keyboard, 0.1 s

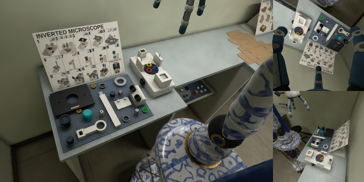R 163 228 488, 0 100 0, -90 0 -44, 142, tips 0 -82 147, 71 41 147, -71 41 147. Base. Camera 754, 11 78 62, 99 -14 0

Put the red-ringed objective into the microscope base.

> a12 f17 s5 e2 x11 thumb 0 5 0 index -4 -3 0 middle 4 -3 0
